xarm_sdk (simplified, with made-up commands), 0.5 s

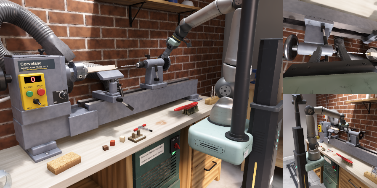R 474 -77 387, 56 15 -81, -30 95 -3, 50. Base. Camera -320 955 451, 68 -70 -23, -72 -69 -1
arm.set_servo_cartesian([473.8, -77.3, 386.6, -177.7, 35.7, -160.9])
arm.set_gripper_position(383)
base.move(0.0, 0.0, 0.0)

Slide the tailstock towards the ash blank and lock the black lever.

arm.set_servo_cartesian([468.5, -77.2, 393.8, -179.8, 33.8, -160.6])
base.move(0.1, 0.1, 0.0)
